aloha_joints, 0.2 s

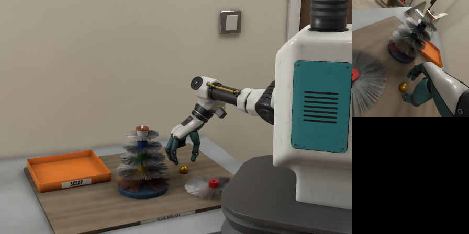R joints 32 47 51 74 -77 -71, 464 -554 820, 0 0 -100, 77 64 0, 43, tips 15 18 124, 24 75 126, 6 75 125, -10 41 61, -22 40 55. Torso joints 358. Base. Camera -97 1001 1468, 34 -89 -29, -93 -36 0
[0.552, 0.828, 0.893, 1.292, -1.349, -1.237, 0.44, 0.015, 0.018, 0.124, 0.024, 0.075, 0.126, 0.006, 0.075, 0.125, -0.010, 0.041, 0.061, -0.022, 0.040, 0.055, 0.358, 0.000, 0.000, 0.000]

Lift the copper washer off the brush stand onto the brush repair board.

[0.524, 0.853, 0.958, 1.317, -1.361, -1.189, 0.44, 0.015, 0.018, 0.124, 0.024, 0.075, 0.126, 0.007, 0.075, 0.125, -0.010, 0.040, 0.065, -0.021, 0.039, 0.058, 0.358, 0.000, 0.000, 0.000]
